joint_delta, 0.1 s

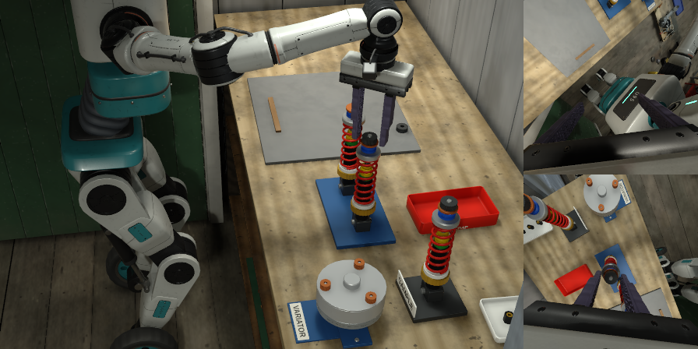R joints 122 56 -113 56 -78 103 -56, 503 -523 256, 0 0 -100, -80 60 0, 46. L joints 144 35 -96 88 -20 104 -145, 276 92 466, -28 -31 -91, -51 -76 42, 128. Torso joints 344. Base. Camera 76 -1685 1124, 14 77 -62, 98 -18 -1

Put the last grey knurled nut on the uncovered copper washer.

R496496511495496506384500
